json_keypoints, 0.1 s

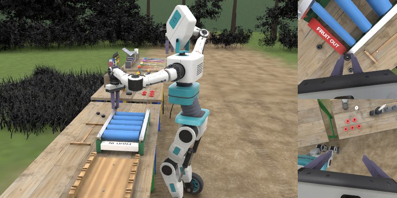R 309 -403 427, 0 0 -100, 0 -100 0, 128. L 430 347 116, 0 0 -100, 31 95 0, 27. Base. Camera -497 1870 721, 39 -87 -29, -91 -41 1
{"right": {"points": [308.7, -403.0, 546.7, 308.7, -328.9, 426.7, 308.8, -476.9, 426.6]}, "left": {"points": [430.6, 346.9, 236.3, 437.7, 368.8, 116.3, 423.3, 324.3, 116.4]}, "base": [0.0, 0.0, 0.000]}

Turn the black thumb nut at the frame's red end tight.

{"right": {"points": [309.0, -402.9, 546.6, 309.0, -328.8, 426.6, 309.0, -476.8, 426.6]}, "left": {"points": [431.7, 347.1, 236.7, 434.8, 356.2, 116.6, 428.3, 337.3, 116.7]}, "base": [-0.1, 0.0, 0.000]}
